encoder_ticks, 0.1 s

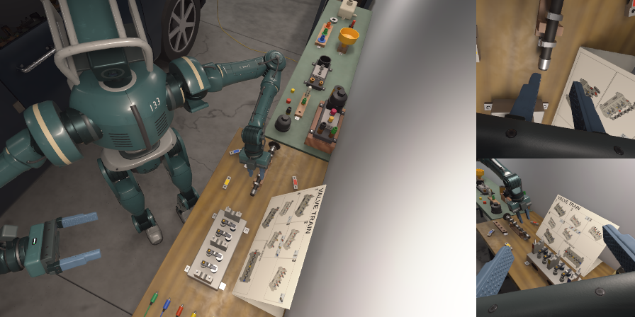R joints 10 72 9 118 -36 61 -77, 380 -218 1251, 20 96 -17, 92 -12 38, 110. L joints 83 86 -103 136 59 -70 -1, 344 332 970, 28 6 -96, 80 53 27, 37. Torso joints 478. Base. Camera 687 -89 1903, -40 36 -84, 55 83 9
2157,2868,2148,3396,1639,2741,1172,110,2993,3024,876,3597,2718,1251,2042,37,478,0,0,2048

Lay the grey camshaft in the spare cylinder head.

2158,2868,2148,3396,1639,2740,1172,110,2933,3139,841,3599,2611,1327,1987,37,478,0,0,2048
